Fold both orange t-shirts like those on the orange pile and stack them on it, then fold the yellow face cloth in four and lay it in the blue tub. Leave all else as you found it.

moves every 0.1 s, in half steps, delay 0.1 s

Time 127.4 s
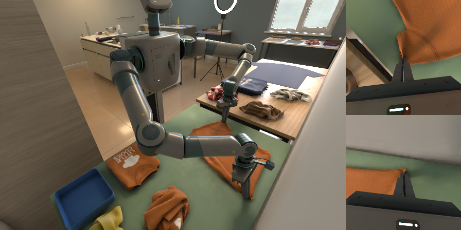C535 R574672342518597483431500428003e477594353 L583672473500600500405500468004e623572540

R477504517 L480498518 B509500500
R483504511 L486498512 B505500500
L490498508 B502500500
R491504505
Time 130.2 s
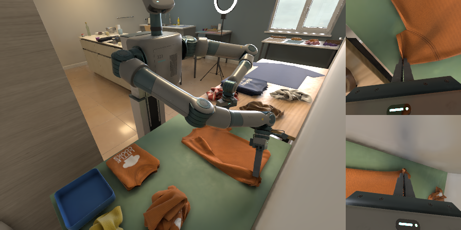C535 R590665360478576438446438443003e523589385 L582672474500600500405500468004e626573539

R504522507484498513500
R500514504
R498506501495500503500
hold
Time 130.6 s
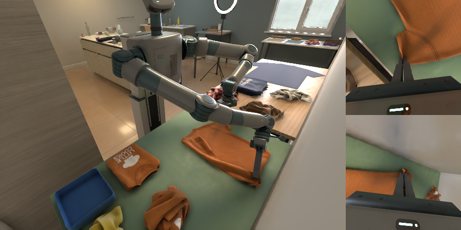C535 R591669361473569432451430448003e529593398 L582672474500600500405500468004e626573539

hold
hold
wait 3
R493496499
hold
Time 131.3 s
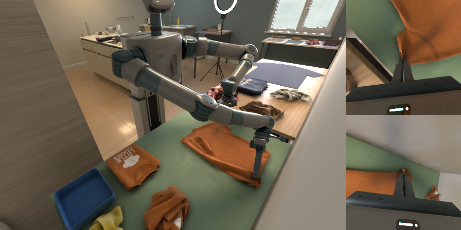C535 R591669361473568432451429449003e529593400 L582672474500600500405500468004e626573539

hold
hold
R496498500
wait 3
R496502502
R498506505
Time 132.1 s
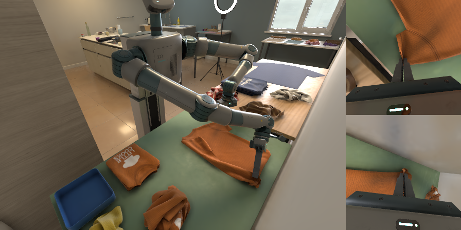C535 R591669361473568432451429449003e529593399 L582672474500600500405500468004e626573539

R498506505
hold
hold
hold
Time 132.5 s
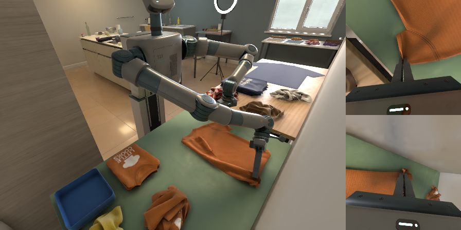C535 R591670361473568432451429449003e529594401 L582672474500600500405500468004e626573539

R496500502500500500513
hold
hold
hold
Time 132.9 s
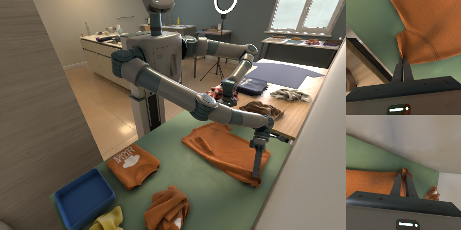C535 R591669361473567431451429450014e530594401 L582672474500600500405500468004e626573539

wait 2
R503498514504500498500
R510488526505500497518
R521474543509500495500
R529460553511500491500e513468507
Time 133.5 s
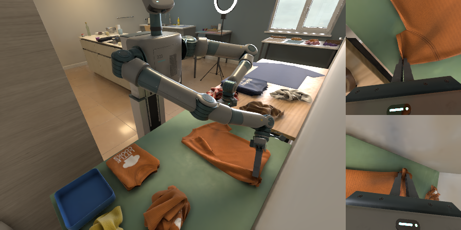C535 R592669363473568432451429449016e530593402 L582672473500600500405500468004e626573539

R533456560516498484500e505462479
R535444559521498477500
R532442558526498472500
R531442556528500468500
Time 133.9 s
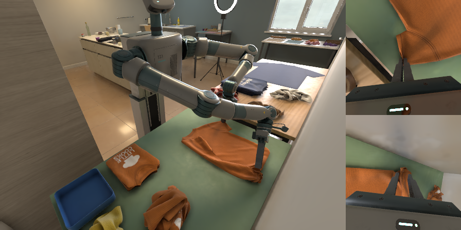C535 R598662371478574437447437444031e531588399 L582672474499600500405499468004e626573539

R533448555530500467500
R537454555530500467500
R542466555531500469500
R544478555529498470500
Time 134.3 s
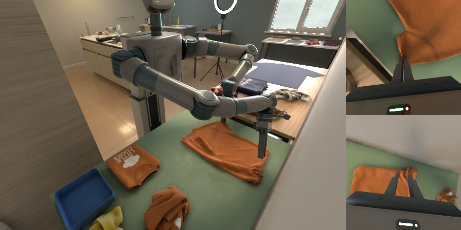C535 R603654380493586449438456435031e527584389 L582672474500600500405500468004e626573539

R549492555529500470500
R553504560530500472500
R559514561530500472500e499518510
R561522560528500473500e502520515
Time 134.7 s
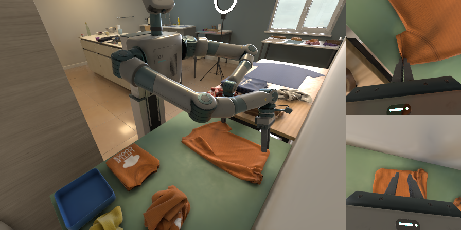C535 R611652389507593463433477430031e525585386 L582672474500600500405500468004e626573539

R557526553525500475500
R545526544521500479500
R529516527
R514508513
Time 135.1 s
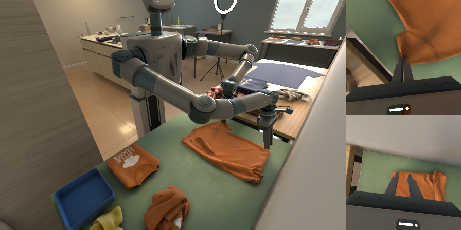C535 R621656398519595477431497428031e526588388 L582672474500600500405500468004e626573539

hold
R498500501501500497500
hold
hold
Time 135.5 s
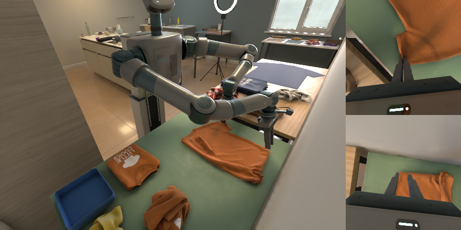C535 R623658400522595480431501428031e526589389 L582672474500600500405500468004e626573539

hold
R504502511
R510510522
R518522533501498502500
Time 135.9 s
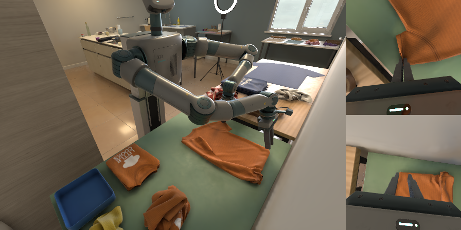C535 R623658400523595480431501428031e525589389 L582672474500600500405500468004e626573539

R520532537
R519540531
R511546519
R504546507498500501500
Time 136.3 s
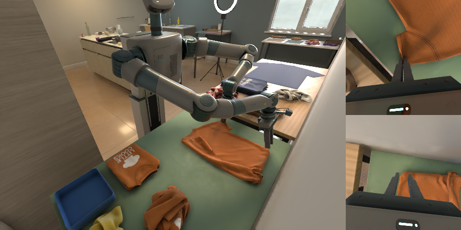C535 R626662405522596480431501427031e529591396 L582672474500600500405500468004e626573539

R501540502
R499526498
hold
hold
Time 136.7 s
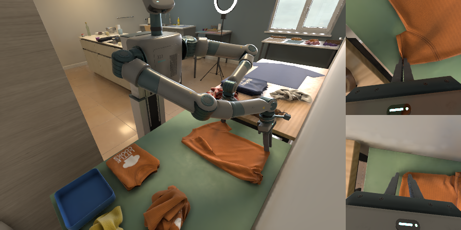C535 R627669406521596480431500427031e530593401 L582672474500600500405500468004e626573539

hold
hold
R497500499
R497506499
R497508499
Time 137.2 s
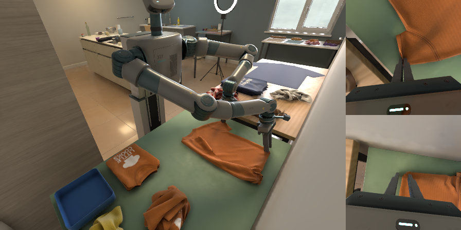C535 R627670406521596480431500427031e530594401 L582672474500600500405500468004e626573539

R497508499
hold
hold
R496498500502500499491
